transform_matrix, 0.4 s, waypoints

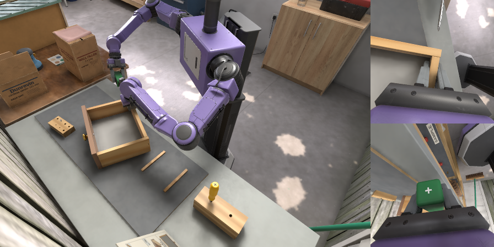R 472 -269 826, 11 59 -80, -97 -10 -21, 46. L 443 -11 836, 2 -42 -91, -100 -8 1, 19. Base. Camera 504 851 1624, -26 -62 -74, -94 35 4
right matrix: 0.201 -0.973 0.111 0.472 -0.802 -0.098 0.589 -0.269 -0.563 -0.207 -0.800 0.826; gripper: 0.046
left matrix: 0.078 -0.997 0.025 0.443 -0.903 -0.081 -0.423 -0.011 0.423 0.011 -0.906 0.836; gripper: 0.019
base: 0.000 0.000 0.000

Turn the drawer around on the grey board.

right matrix: 0.213 -0.972 0.103 0.477 -0.794 -0.111 0.598 -0.259 -0.569 -0.209 -0.795 0.827; gripper: 0.036
left matrix: 0.103 -0.994 0.046 0.444 -0.899 -0.113 -0.422 -0.001 0.425 0.002 -0.905 0.836; gripper: 0.000
base: 0.000 0.000 -0.002
